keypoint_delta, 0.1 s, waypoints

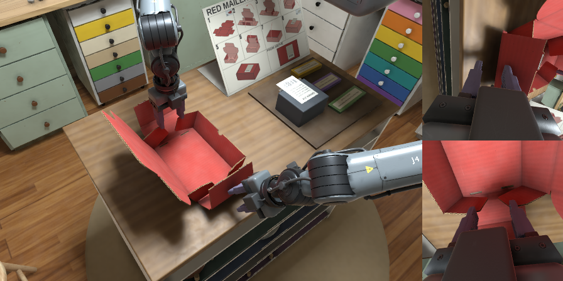R -120 697 652, -2 100 -1, -79 -2 -61, 58. L 70 713 393, -49 81 32, -46 -56 69, 38. Base. Camera 787, 0 78 63, 100 0 0

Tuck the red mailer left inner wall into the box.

R501513498490498490518501513 L486493518499497504504502498 B500500500
